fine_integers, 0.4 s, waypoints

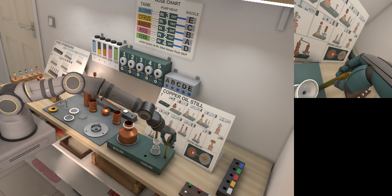R 471 -519 900, 3 -4 -100, 64 -77 5, 3, tips 13 31 104, 20 49 105, 5 45 105. Base. Camera -276 -867 1590, 73 48 -49, 59 -81 9
47130,-51917,90013,29078,10579,169,301,1283,3126,10396,2031,4878,10529,521,4496,10490,0,0,0

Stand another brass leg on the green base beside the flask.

47109,-51973,88888,29074,10576,166,0,1431,4028,10146,1831,3978,10229,511,4233,10384,3,3,0
